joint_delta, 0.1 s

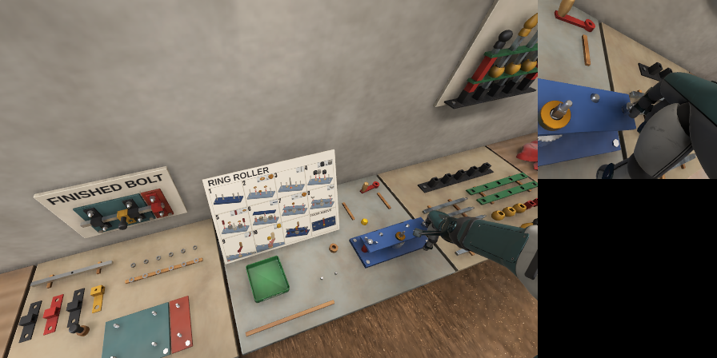R joints -35 41 97 3 -9, 575 363 90, 7 -6 -100, 75 66 1, 47, tips 14 5 123, 12 89 124, 7 44 74. Torso joints 625. Base. Head 66 49. Camera -25 240 774, 27 60 -75, 91 -41 0

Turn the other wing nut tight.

R496501502501501485t500500500i508490501m500500499 E499500
